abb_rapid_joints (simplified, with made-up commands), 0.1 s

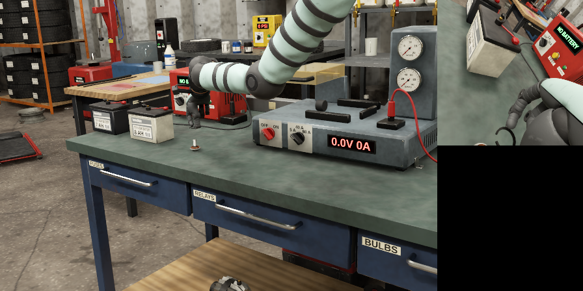R joints 10 38 59 31 -59 -6, 664 -191 76, 1 0 -100, 81 -59 1, 12, tips 15 27 108, 22 63 110, 5 45 64, -12 42 58, -27 39 53. Torso joints 409. Base. Camera -471 922 475, 65 -70 -28, -74 -67 -6
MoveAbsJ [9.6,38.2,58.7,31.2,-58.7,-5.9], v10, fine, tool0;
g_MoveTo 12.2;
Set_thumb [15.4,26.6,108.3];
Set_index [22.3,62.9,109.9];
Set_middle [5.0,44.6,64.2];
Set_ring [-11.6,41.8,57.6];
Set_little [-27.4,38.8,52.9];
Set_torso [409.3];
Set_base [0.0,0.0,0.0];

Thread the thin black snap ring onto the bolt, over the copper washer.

MoveAbsJ [10.0,37.9,55.1,27.8,-55.3,-2.3], v150, fine, tool0;
g_MoveTo 0.0;
Set_thumb [15.4,29.6,107.3];
Set_index [22.3,57.9,106.9];
Set_middle [5.0,44.6,64.1];
Set_ring [-11.5,41.5,57.9];
Set_little [-27.4,39.8,51.9];
Set_base [-0.1,0.0,0.0];
